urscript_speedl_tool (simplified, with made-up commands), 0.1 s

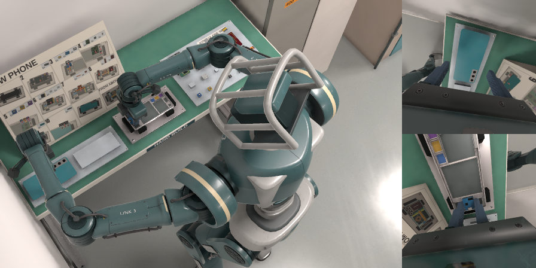R -165 1687 886, -1 100 -2, 59 -1 -81, 24. L -423 1648 678, 0 100 0, -59 0 80, 88. Base. Camera 1725, 3 90 44, 100 -4 0

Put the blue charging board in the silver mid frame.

right: speedl(in_tool([0.000, 0.000, 0.000, 0.00, 0.00, 0.00]), a=5)
right: rq_move(167)
left: speedl(in_tool([0.000, 0.000, 0.000, 0.00, 0.00, 0.00]), a=5)
left: rq_move(52)
set_base([0.000, 0.000, 0.00])
